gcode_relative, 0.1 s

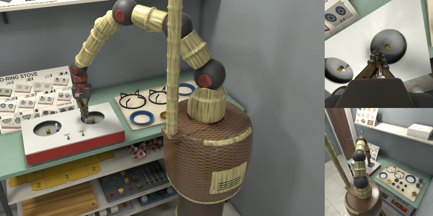R 514 437 107, 1 1 -100, -39 -92 -1, 0. Base. Camera -943 639 1079, 76 -34 -55, -40 -92 1

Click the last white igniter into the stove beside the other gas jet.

G91 G1 X0.0 Y0.2 Z0.9
